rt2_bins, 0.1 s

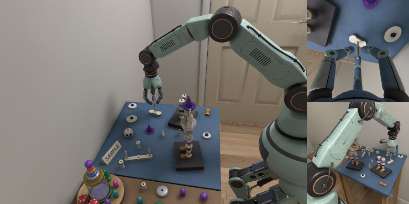R 562 -118 894, 0 0 -100, 97 -24 0, 21, tips 0 -19 147, 16 9 146, -16 9 147. Base. Camera 303 760 1549, 23 -78 -59, -97 -23 -8

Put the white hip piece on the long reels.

0 128 128 118 128 128 128 217 128 128 128 128 128 128 128 128 128 128 128 128
